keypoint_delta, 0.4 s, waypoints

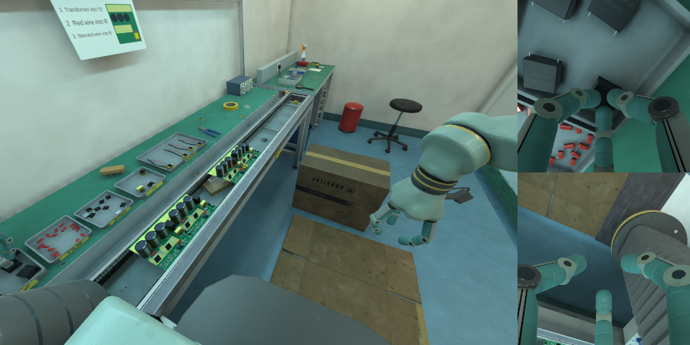R 317 397 262, 0 100 1, -48 1 -88, 41, tips 0 -28 146, 25 14 147, -25 14 146. L -722 568 258, -1 100 0, -80 -1 -60, 9, tips 0 13 146, 10 -6 146, -11 -6 146. Base. Head 22 42. Camera 674, 1 65 76, 100 -1 0

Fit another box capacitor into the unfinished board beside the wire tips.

R500500500497500496502500504t500500500i500500500m500500500 L503501484495500498503500503t500500500i501500501m500500500 B500500500 E500500
